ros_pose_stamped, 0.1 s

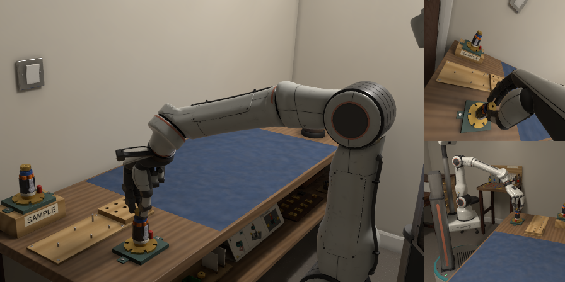R 450 -361 123, 1 -2 -100, 42 -91 2, 18, tips 21 44 176, 34 82 178, 9 86 177, -14 61 79, -31 59 72. Base. Camera 380 789 703, -9 -94 -33, -100 8 3
pose: {position: {x: 0.4499, y: -0.3608, z: 0.1229}, orientation: {x: 0.976, y: 0.216, z: 0.003, w: 0.010}}
gripper: {position: 0.0183}
thumb: {thumb_x: 0.0211, thumb_y: 0.0444, thumb_z: 0.1765}
index: {index_x: 0.0345, index_y: 0.0824, index_z: 0.1785}
middle: {middle_x: 0.0086, middle_y: 0.0856, middle_z: 0.1770}
ring: {ring_x: -0.0143, ring_y: 0.0613, ring_z: 0.0794}
little: {little_x: -0.0310, little_y: 0.0592, little_z: 0.0721}
base: {forward: 0.0000, left: 0.0000, turn_left: 0.000}

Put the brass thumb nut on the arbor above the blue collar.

pose: {position: {x: 0.4491, y: -0.3619, z: 0.1224}, orientation: {x: 0.997, y: 0.071, z: -0.002, w: 0.014}}
gripper: {position: 0.0036}
thumb: {thumb_x: 0.0232, thumb_y: 0.0537, thumb_z: 0.1741}
index: {index_x: 0.0322, index_y: 0.0729, index_z: 0.1753}
middle: {middle_x: 0.0085, middle_y: 0.0824, middle_z: 0.1757}
ring: {ring_x: -0.0146, ring_y: 0.0612, ring_z: 0.0792}
little: {little_x: -0.0303, little_y: 0.0592, little_z: 0.0722}
